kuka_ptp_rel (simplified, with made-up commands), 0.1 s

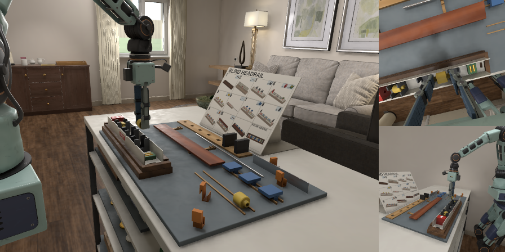R joints -61 39 -39 97 29 54 21, 465 277 129, 1 -1 -100, -18 -98 0, 43. Torso joints 394. Base. Camera 41 -501 371, 60 75 -28, 79 -62 2

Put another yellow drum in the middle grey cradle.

PTP_REL {A1 -1.41, A2 1.31, A3 -0.03, A4 -2.46, A5 0.39, A6 1.30, A7 2.22}
GRIP(33.6)
